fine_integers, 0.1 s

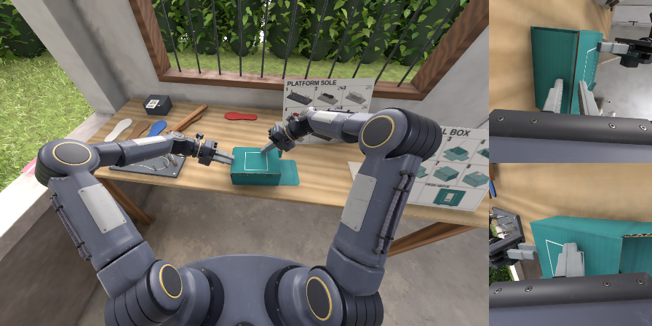R 563 -86 91, 5 67 -74, -3 -74 -67, 0. L 521 58 78, -3 -91 -41, -2 -41 91, 23. Base. Head 0 51. Camera 49 0 634, 63 0 -77, 0 -100 0
56338,-8561,9100,-24012,607,-394,0,52148,5840,7775,19943,-345,-189,2253,0,0,0,-43,8838

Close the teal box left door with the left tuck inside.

56184,-8302,8331,-24063,627,-279,11,52136,4971,7797,19885,-358,-207,2217,0,9,3,-66,8830
